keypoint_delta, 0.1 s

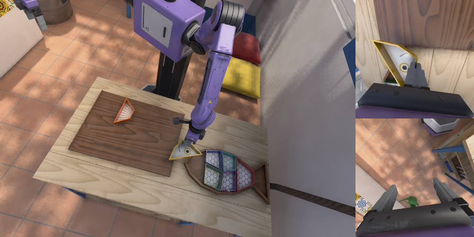R -575 657 864, 0 100 0, 77 0 -63, 94. L 193 774 339, -5 99 -13, 36 14 92, 3. Base. Camera 879, 16 85 51, 98 -19 0

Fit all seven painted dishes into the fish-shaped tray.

R500500500 L503499492502500494513501500 B500500500
